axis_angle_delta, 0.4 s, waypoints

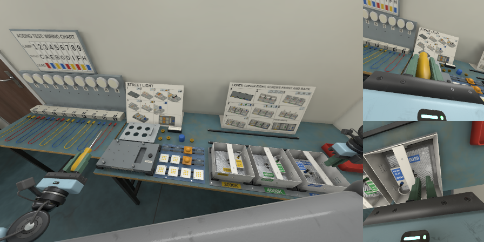R 300 -741 113, 0 1 -100, -26 -96 -1, 13. L 420 330 221, 98 -19 0, -19 -98 0, 27. Base. Head -8 42. Camera 113 -11 637, 74 -10 -67, -14 -99 0

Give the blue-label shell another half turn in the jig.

right position: -1.0 -4.5 -0.2; rotation: 0.55 -0.83 0.11 0.3
left position: 0.1 -0.1 0.0; rotation: 0.28 -0.60 0.75 0.7; gripper: 0.0
base: 0.0 0.0 0.0
head: -0.1 -0.1
